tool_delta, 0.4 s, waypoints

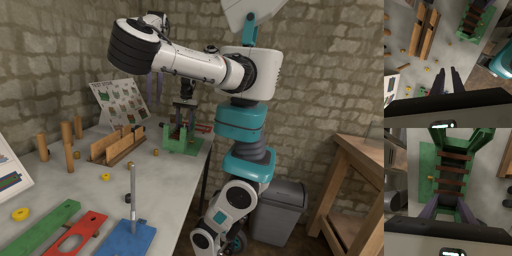R -12 358 976, 0 100 0, -97 0 24, 57. L -125 159 679, 0 100 0, 96 0 28, 20. Base. Camera 430, 4 34 94, 99 -10 0

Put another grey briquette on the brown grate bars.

R500500487500500500511 L500500500500500499500 B500500500
